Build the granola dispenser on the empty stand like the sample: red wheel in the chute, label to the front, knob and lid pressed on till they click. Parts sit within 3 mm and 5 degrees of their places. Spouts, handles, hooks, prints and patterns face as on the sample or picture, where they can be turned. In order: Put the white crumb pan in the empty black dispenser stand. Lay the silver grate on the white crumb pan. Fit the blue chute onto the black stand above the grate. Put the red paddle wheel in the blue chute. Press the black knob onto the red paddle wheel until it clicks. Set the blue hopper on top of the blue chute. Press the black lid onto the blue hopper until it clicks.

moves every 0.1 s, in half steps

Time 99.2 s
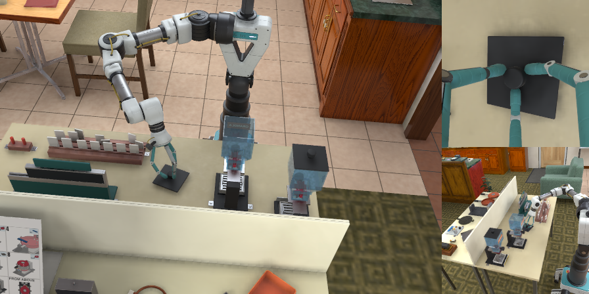C546 R468834529526590466445543571029t500480700i518510700m481511699e403750628

Rt500505500i495497500
Rt500500499i499500499m504498500
Rt500508497i490494496m508495497
Rt500521492i474485489m524486490
Rt500533487i461477480m537479481
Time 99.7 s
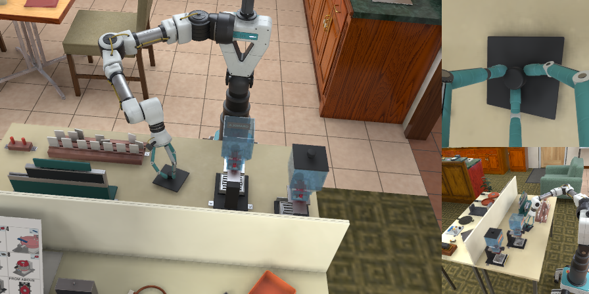C546 R468834529526590466445543571024t500482699i516510699m484510699e403751628

Rt500534485i458475477m540476478
Rt500532486
Ri460475478
Rt500531487
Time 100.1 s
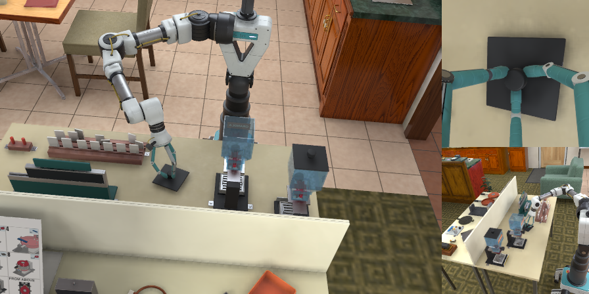C546 R468834529526590466445543571021t500484698i514510699m485510698e403750628

R503494502i461474478
R506474502
R513448503500498500500
R530416500500494500500
R549394502500492500500
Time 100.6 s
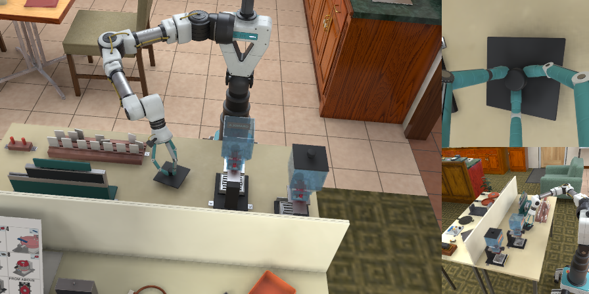C546 R470828529526590466444543571021t500484698i514510699m485510698e403749628

R562376502499488502500
R565368504499488502500
R558364507499486502500e513454473
R551360509502488501500e514448475
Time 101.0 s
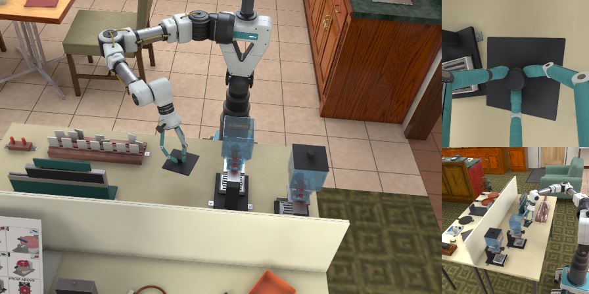C546 R480807530528590467439543567021t500484698i514510699m485510698e405743623

R543356510502488501500
R537354511502490501500
R530356513500490500500
R527356513500492500500
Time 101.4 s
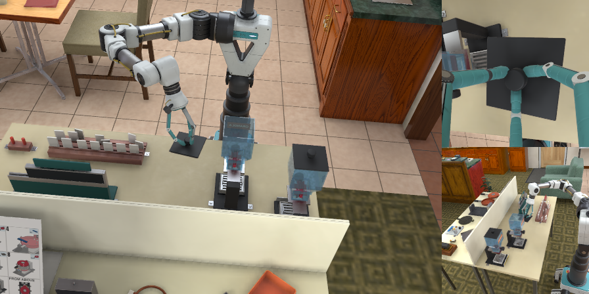C546 R486784531530591470435542563021t500484698i514510699m485510698e407734619

R527354513499492502500
R533354513499492502500
R541358512500490503500e533436470
R554366509502488501500t500530488i461473478e542436462
